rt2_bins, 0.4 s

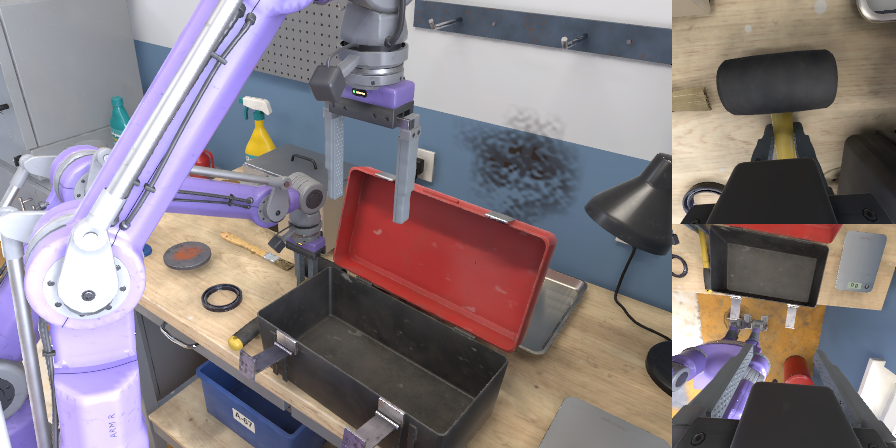R 274 -310 475, 0 0 -100, 0 -100 0, 80. L 552 35 20, 0 0 -100, 1 -100 0, 23. Camera -179 -621 767, 68 53 -51, 62 -79 0

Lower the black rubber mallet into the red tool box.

0 128 128 128 128 128 128 0 115 131 179 128 126 142 255
